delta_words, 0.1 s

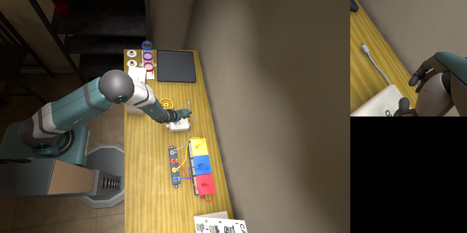R 184 935 396, 27 96 2, 88 -25 41, 14, tips 17 26 107, 17 68 108, 6 43 74. Base. Camera 1818, 13 91 39, 99 -14 0

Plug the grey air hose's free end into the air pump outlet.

R right 11 away 25 tipaway 6 cw 5 tipleft 4 open 1t500499501i500500500m500500500 B500500500
